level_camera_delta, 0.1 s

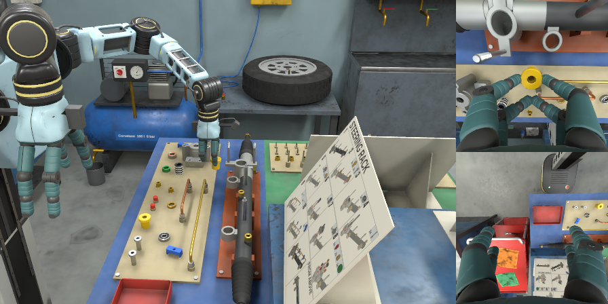R -252 346 548, 0 100 0, 6 0 100, 112, tips 19 -66 131, 19 66 131, -19 66 131, -19 -66 131. L -57 645 1158, 1 100 0, -5 0 -100, 27, tips 19 21 130, 19 -23 131, -19 -6 126, -19 6 126. Base. Camera 757, 0 47 88, 100 0 0

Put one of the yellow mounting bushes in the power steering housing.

R500500500 L542488468500500500485t500486495i500524491m500508496r500492496
